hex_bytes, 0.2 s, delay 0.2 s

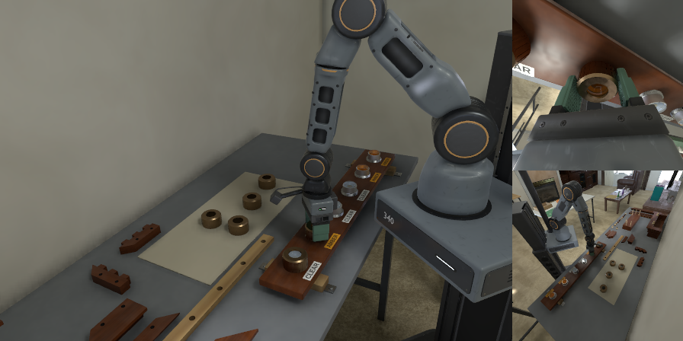R 115 607 868, 0 100 0, -15 0 99, 57. Base. Camera 1474, -3 45 89, 100 6 0

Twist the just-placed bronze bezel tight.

7FB80180480080081F3B5800800800
